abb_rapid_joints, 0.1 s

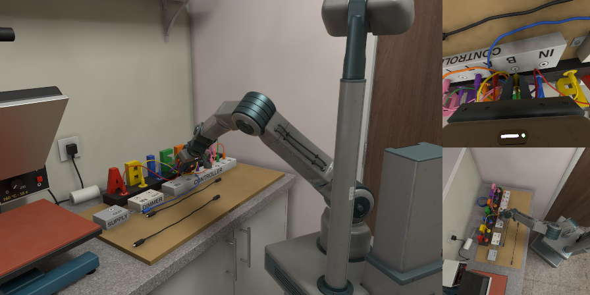R joints 104 -44 117 99 73 31 -44, 616 344 89, 58 25 -78, -39 92 1, 13. Torso joints 490. Base. Camera -652 690 568, 89 -36 -29, -38 -92 -2
MoveAbsJ [103.8,-44.4,117.4,99.2,72.8,31.0,-43.7], vmax, fine, tool0;
g_MoveTo 12.9;
Set_torso [489.6];
Set_base [0.0,0.0,0.0];

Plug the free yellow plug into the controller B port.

MoveAbsJ [103.6,-44.1,117.7,99.8,73.6,29.8,-44.9], vmax, fine, tool0;
g_MoveTo 0.0;
